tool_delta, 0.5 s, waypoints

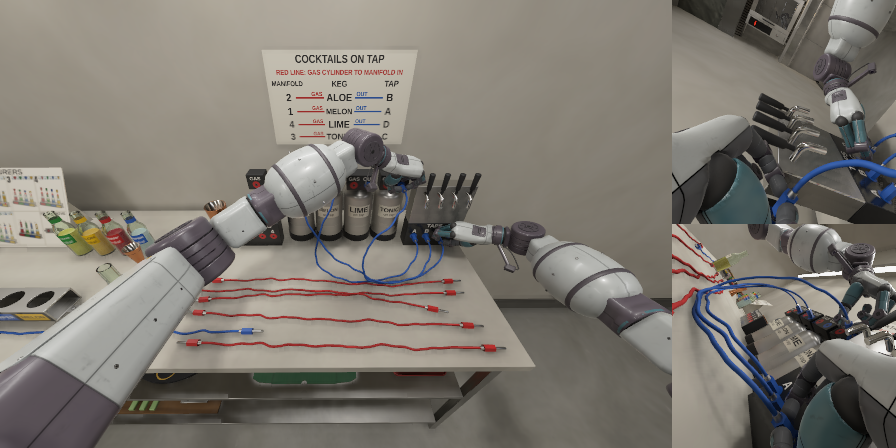R 382 557 630, -44 69 58, -84 -54 1, 2, tips 28 39 134, 27 70 136, 9 55 79. L 226 359 659, 21 84 51, -97 25 -2, 3, tips 29 -39 134, 28 -69 136, 9 -56 79. Base. Head 0 38. Camera 608, 0 61 79, 100 0 0

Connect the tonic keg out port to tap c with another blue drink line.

R481498510500497500498t499521489i504481488m500501500 L481501510501487500497t497479489i503519487m500500500 B500500500
